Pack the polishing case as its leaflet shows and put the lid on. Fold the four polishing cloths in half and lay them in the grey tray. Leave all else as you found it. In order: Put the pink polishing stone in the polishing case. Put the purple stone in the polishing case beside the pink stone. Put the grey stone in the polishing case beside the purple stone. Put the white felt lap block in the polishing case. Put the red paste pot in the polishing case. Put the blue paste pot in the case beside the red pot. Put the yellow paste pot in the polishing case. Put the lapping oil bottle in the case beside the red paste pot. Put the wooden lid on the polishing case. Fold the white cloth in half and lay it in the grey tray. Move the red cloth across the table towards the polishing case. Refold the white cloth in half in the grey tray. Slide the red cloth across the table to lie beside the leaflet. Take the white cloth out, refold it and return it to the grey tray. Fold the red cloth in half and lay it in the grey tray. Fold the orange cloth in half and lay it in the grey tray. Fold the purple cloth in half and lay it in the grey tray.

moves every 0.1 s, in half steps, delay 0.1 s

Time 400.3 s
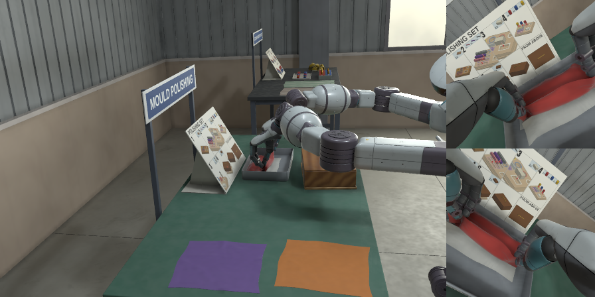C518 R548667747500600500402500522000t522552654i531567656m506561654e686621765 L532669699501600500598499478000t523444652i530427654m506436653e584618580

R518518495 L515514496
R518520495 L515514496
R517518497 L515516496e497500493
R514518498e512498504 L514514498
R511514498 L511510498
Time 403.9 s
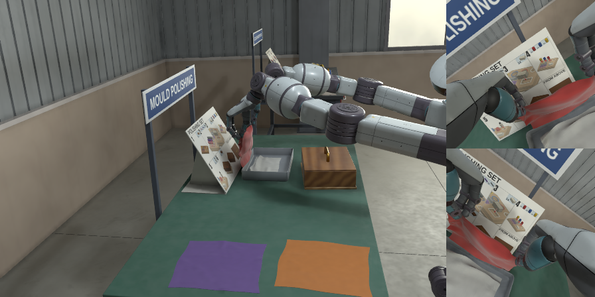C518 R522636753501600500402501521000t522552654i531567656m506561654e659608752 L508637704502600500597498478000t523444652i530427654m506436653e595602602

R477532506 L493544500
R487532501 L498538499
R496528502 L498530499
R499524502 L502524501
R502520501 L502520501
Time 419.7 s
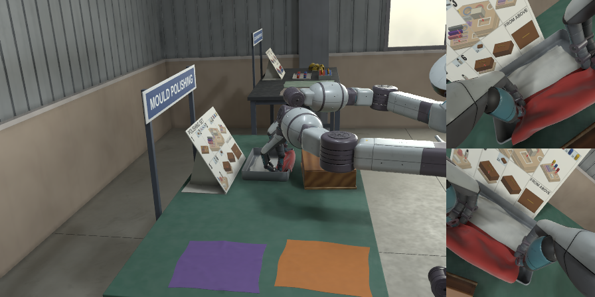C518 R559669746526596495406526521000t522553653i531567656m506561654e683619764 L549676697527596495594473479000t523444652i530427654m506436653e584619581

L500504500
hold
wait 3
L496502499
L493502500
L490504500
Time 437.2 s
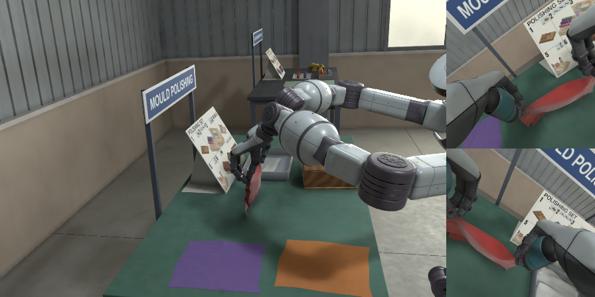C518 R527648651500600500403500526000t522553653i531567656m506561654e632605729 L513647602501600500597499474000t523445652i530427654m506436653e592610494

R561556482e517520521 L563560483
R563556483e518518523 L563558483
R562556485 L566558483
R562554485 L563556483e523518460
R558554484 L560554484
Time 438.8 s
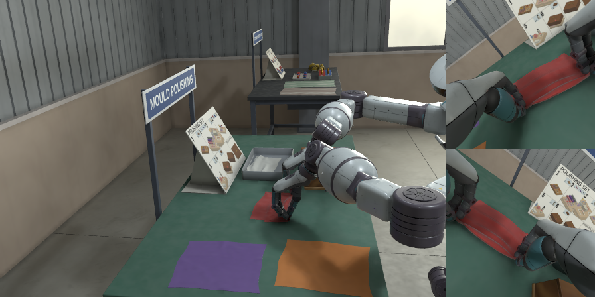C518 R558676642500600500403500526000t522553653i531567656m506561654e639618738 L545677594501600500597499474000t523445652i530427654m506436653e603623475

hold
R502500504 L500500503
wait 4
Rt502522491i498482493m501495497 Lt501482492i499511496m500505497
Rt501508496i498493496m500504499 Lt500495497i499505498m500497499
Rt500491499i499506498m500514500 Lt499512500i500497500m500488501
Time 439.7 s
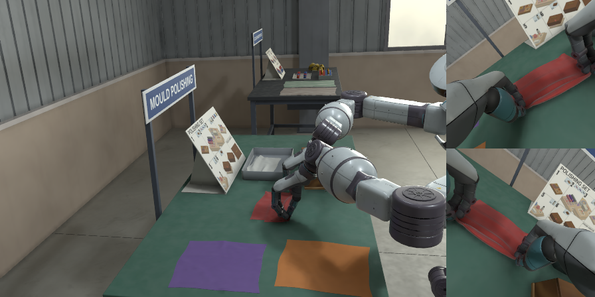C518 R558676643500600500403500526000t522553653i531567656m506561654e640619739 L545677594501600500597499474000t523445652i530427654m506436653e603623476

Rt499485500i499515500m500515501 L500502500t499518501i500494501m500485502
Rt500483500i500512499m500514501 Lt499519502i500492502m500488502
Rt500490501i500507500m500507501 Lt499510501i500496501
Rt500497500 Lm500499500
Ri500499500
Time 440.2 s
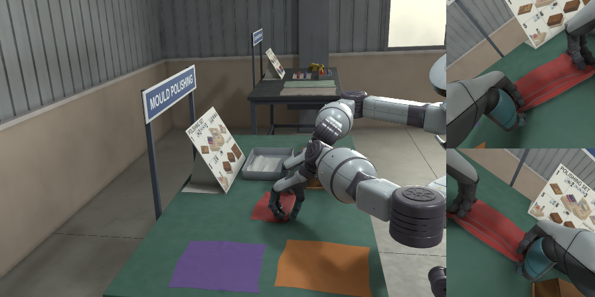C518 R558676643500600500403500526023t521537653i530580654m506579654e640619739 L545677594501600500597499474023t521464653i530421655m506421655e603623476

hold
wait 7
R500492500 L500492500
R500484500 L500482500
R500472500 L500470500
R500466500e502480501 L500466500
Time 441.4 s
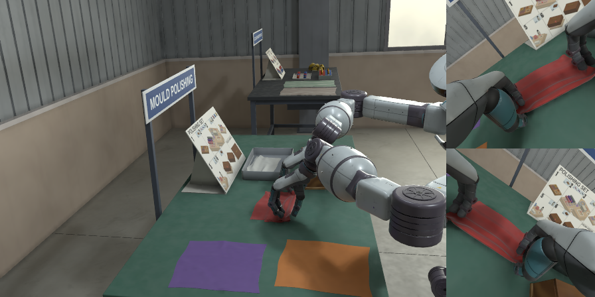C518 R558674643500600500403500526022t521537653i530579654m506580655e640618739 L545675594501600500597499474023t521464653i530421655m506421655e603623476

R500462500e501476498 L500462500e499480502
R500464500e501478498 L500464500e499480502
R500478500 L500478500e500488500
L500492500e500496500
hold
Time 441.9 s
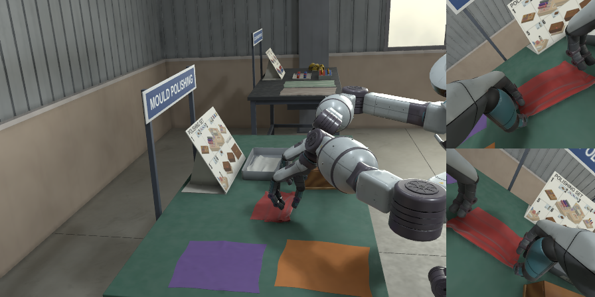C518 R559667643500600500403500526022t521537653i530579654m506580655e640613738 L545667594501600500597499474023t521464653i530421655m506421655e603619476

hold
R500500500
R497490500t500502500i500497500m500496500 L499492502t500496500i500504500m500504500
R493474503t500504500i500496500m500495500 L495476504t500494500i500505500m500506500
R490458510i500496500m500494500 L489458512i500506500m500506500
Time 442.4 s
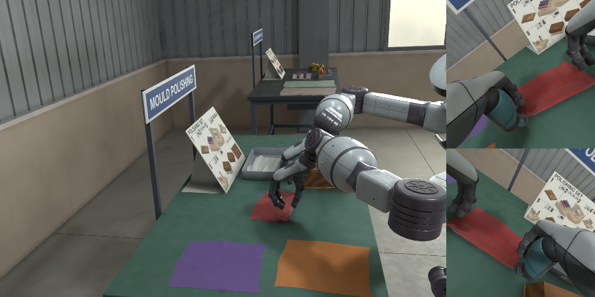C518 R558666643500600500403500526020t521538653i530578654m506578655e640613738 L545666594501600500597499474019t521462653i530423655m506423655e603619476

R487450522500500497500t500504500i500496500m500494500 L484448523t500495500i500506500m500506500
R485452543t500503500i500496500m500494500 L482452543500500497500t500496500i500506500m500506500e472470544
R480462567498498496500t500503500i500496500m500494499e535480527 L480460567t500496500i500506500m500506500
R479474586498498496500t500503500i500495500m500494499 L481474587498498496500t500495500i500506500m500506500
R478482597497498493500t500504500i500495500m500495500 L480482598499498494500t500495500
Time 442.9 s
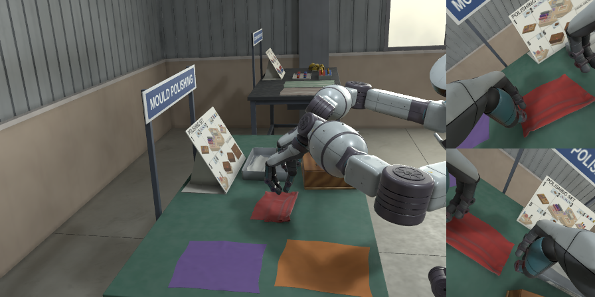C518 R554655653503600500403503525006t522543653i530571655m506568654e644609741 L541655604503600500597497474002t521455653i530432655m506433655e598613484

R481490601497498493500t500504500i500495500 L479488603497498493500t500495500m500502499
R479490603499498494500t500504500i500495500e546504535 L478488602499500494500t500497499i500503499m500502499e457488604
R481488601499498494500t500504500i500497500e544500531 L481490601498498496500t501491497i500508497m500503498e463482601
R482486599499498494500t500504500e540502526 L481488601498498496500t502485494i499512495m500505497e468486602
R481486601499500494500t499500500i500498500e536502522 L481488604499498494500t501489496i499508497m500503499e473486605
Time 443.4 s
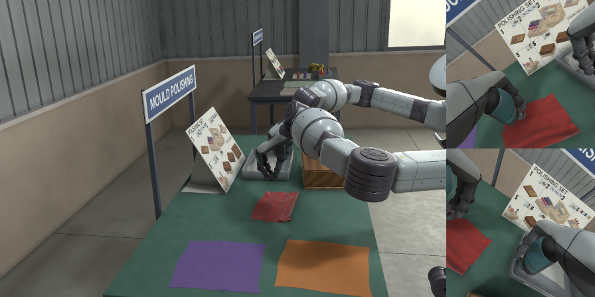C518 R549652678508600499403508523000t522548653i530565655m506564655e655609750 L536652629509600498597491476000t521449653i530436655m506437653e586610509

R481490601499500494500t500506498i499495498m500498499e532502520 L479488603t501497499i500503499m500499501e478486604
R482492602499498494500t501514495i499489496m500496498e527504517 L481492601501498496500t501500500i500502499
R485492602499498494500t503522491i499485493m501493496e526506516 L483492601499498494500i500502499
R491498601499498494500t502515495i500490496m501497498e526506516 L489498602499498494500t500499499
R498506601497500493500t502506498i500494498m501500500e530502516 L497504605499500494500
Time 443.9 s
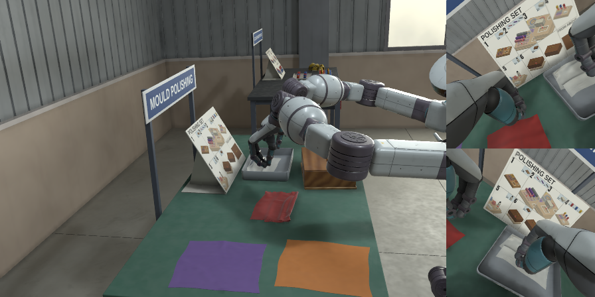C518 R545649703514599497403514522000t521552652i530563654m506561653e663610755 L531650655515599497596485478000t521450653i530435655m506437654e581606537

R507514602499500492500t501499500i500499500m500502501 L507516602499500494500
R515516601499500492500t500499500 L514516602499500494500
R523528596499500492500i500499499 L522530598497500493500
R523528596499500492500 L522530598499500492500e513514604
R523534589499500492500e531510515 L522538591499500492500e516516596
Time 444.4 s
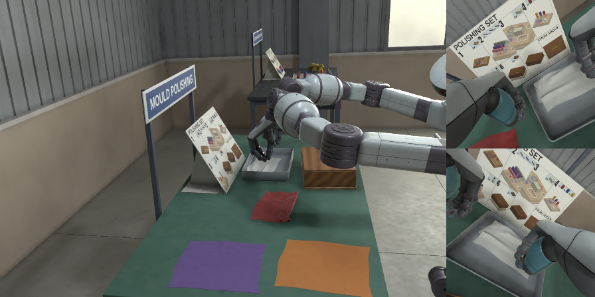C518 R549653728521598495405521521000t521549653i530564655m506563654e671613759 L534654680521598495595478478000t521451652i530436654m506437654e581608564

R523548579499500492500e528512512 L520546580499500494500e517518580
R519556560499500494500e522514510 L516556560500500497500
R515564538 L512562538501500498500
R510560517 L508562520
R507552505i499498499 L505554506t501497500
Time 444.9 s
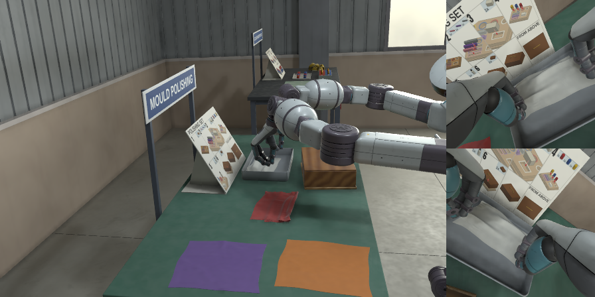C518 R554667744525597494406526521000t521549653i531564654m506563654e677617762 L539667696526596494594473478000t521451652i530436654m506437654e585613583

R504540501t501502499i499497499 L504540501500500500500i500503499
R506528499 L503530500
R503518500t501502500 L500516500
L500508500
Li500502499
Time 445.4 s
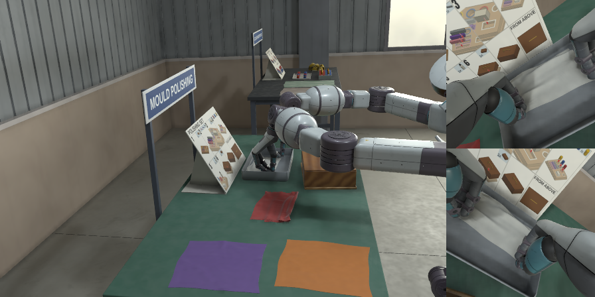C518 R555675745525597495406526521000t521549653i530564654m506563654e679620763 L539675697526596494594473478000t521450653i530435655m506437654e585619583

Lt501498499
hold
R500502500 L500502500
R498510499 L500508500
R497516498i500498499 L500516500
R497516498 L500514500
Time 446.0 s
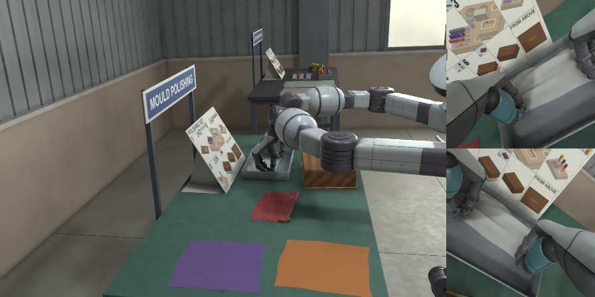C518 R554676744525597495406526521000t521549653i530564654m506563654e679621763 L539676696526596495594473478000t521450652i530435654m506437654e585620583

R497510500 L500510500
Rt501505499i500494499m500497500 Lt501494499i499506499m500503500
R502504501t502514495i499489497m500495498 Lt502485496i499511497m500505498
Rt503522491i499484494m500492497 Lt503477491i499516493m501508496
Rt504522491 Li499516493
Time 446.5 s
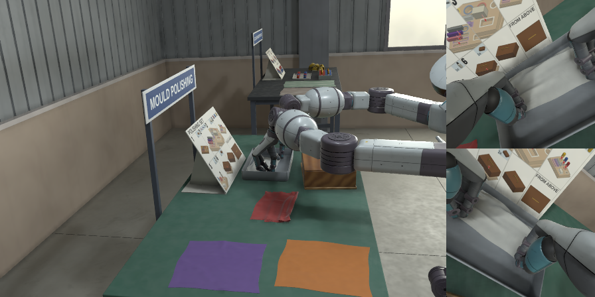C518 R554677744525597495406526521000t520550653i530562655m506561654e678621763 L539677696526596495594473478000t520449653i530438655m506439654e585621583

Lt504478491
R500504500t504521492 Lm500506497
R503504500 L503504500
R504504498 L507504497
R508504499i498485494m501494497 L510504497
R508504499 L512504496
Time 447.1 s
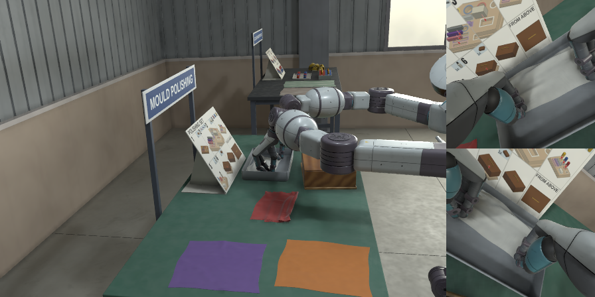C518 R554677744525597495406526521000t520551652i531561654m506560653e679622763 L540677696526596495594473478000t520448652i530438654m506440653e585621583

R510504500t504522491i497485493 L515504496
R511504498 L517504497
R513504499 L518504498
R514504500 L518504498
R513504502500500497500 L517504497
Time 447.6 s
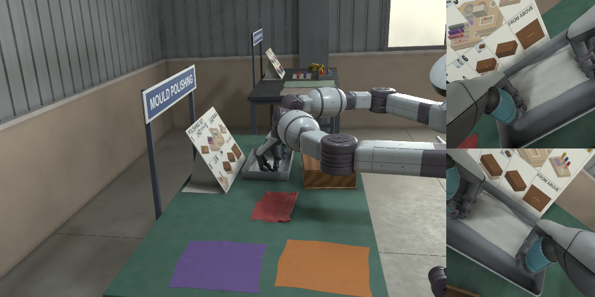C518 R557677743525597495406526521000t519550652i527562654m506559654e681622764 L543677695526596495594474478000t520448652i530438654m506440653e584621580

R512504501 L515504496
R508504499 L512504496
R506504499 L508504499
hold
R502504501
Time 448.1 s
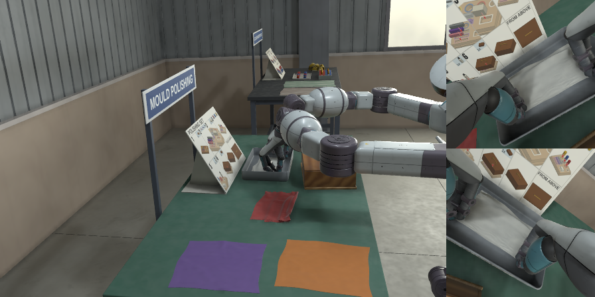C518 R559677743526596495406526521000t519550652i526562654m506559654e683622764 L547677695526596495594474478000t520448652i530438654m506440653e583621579

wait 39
R499500502t505522492m500495497 L500498500t504480492i499515494m501505498
R499494502500500503500t504511496i502493497m500503499 L500494500500500503500t503491496i499505498m500496500
R497490500501500506500t503492500i502513501m499517501 L502488501501500506500t502510500i500487501m500483501
R497486500501500508500t503479501i502521500m500523501 L499484502501500508500t501521501i499482500m500478501
R497488500502500511500i501521500m500516500 L498486503503500510500t501521502i500481501m500484501
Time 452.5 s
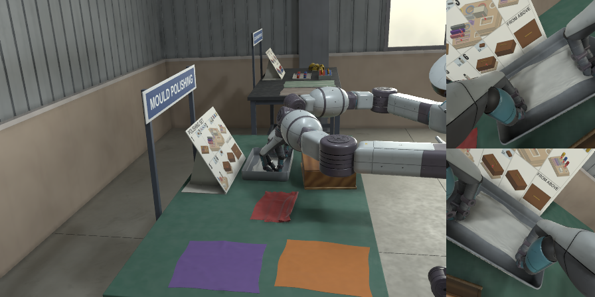C518 R559676743524597495405525521000t519550652i528564654m506565653e684622765 L547677695525597495594475478000t520450652i530435655m506434653e583621578

R495494504504500512500i502514500m500512501 L494494501502500511500i499486500m500489501
R490500503502500514500i501506500 L492498501502500514500t500505500m500494500
R489500502502500514500m500504501 L489498502504500515500
R490498503504502515500m500501500 L489498502504500515500
R493498503504500515500 L489498502504500515500
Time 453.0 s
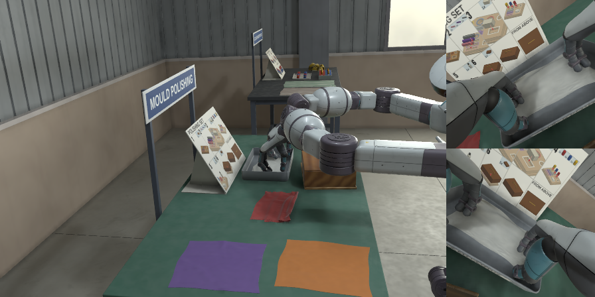C518 R557675744514599497403514521036t522530653i530586654m506586655e687622766 L545674695514599497596486478035t522470653i529414655m506414655e583619576

R493498503504500515500 L490498503502500514500
R493500503502500514500 L490500503502500514500e499490494
R493502500501500513500 L490504503504500512500
R493508503502500511500 L492508501503500510500
R493510503 L494510501503500507500
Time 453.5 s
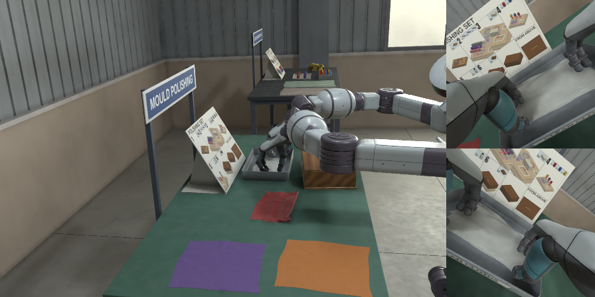C518 R555675744502600500402502522036t521529653i530586654m506586655e691624767 L542674696502600500597498477036t522470653i529414655m506414654e583618575

R494512501501500506500 L494510501501500506500
L497508500
R500504500
hold
hold
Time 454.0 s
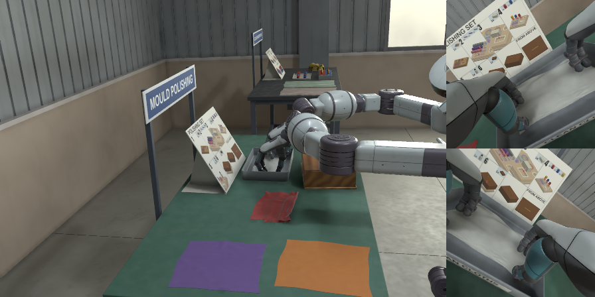C518 R553676745498600501402498522036t521529653i530586654m506586655e693625767 L541676696498600501597502477036t522470653i529414655m506414654e582619575

R498504499 L500504500
R498512499 L500510500
R498514499 L500514500
R500512500 L498510499
L497510500
R500510500
